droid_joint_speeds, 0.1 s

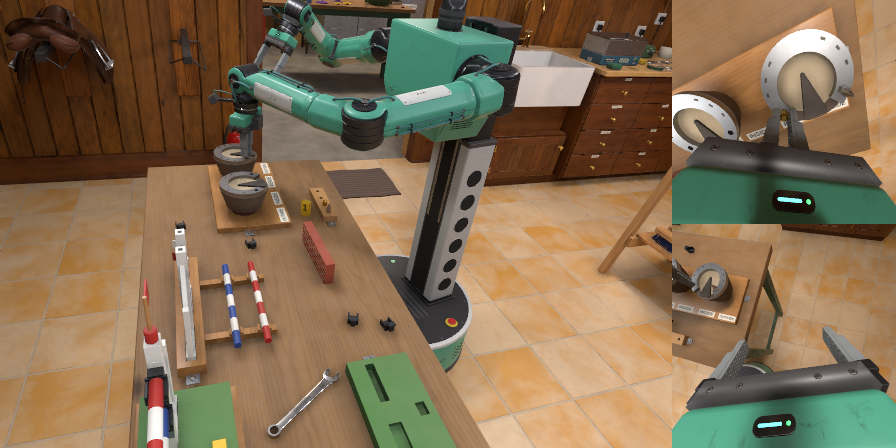R joints -1 71 27 135 -103 90 25, 457 -414 266, 56 12 -82, 20 -98 0, 110. L joints 82 3 -83 69 80 -93 -159, 643 -82 122, 1 0 -100, -70 -71 0, 12. Torso joints 658. Base. Camera 1030 1105 698, -43 -72 -55, -88 46 9

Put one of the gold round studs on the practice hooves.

[0.00, 0.00, 0.00, 0.00, 0.00, 0.00, 0.00, 0.00, 0.00, 0.02, 0.00, 0.03, -0.01, 0.03, -0.30, 1.00, 0.001, 0.000, 0.000, 0.00]
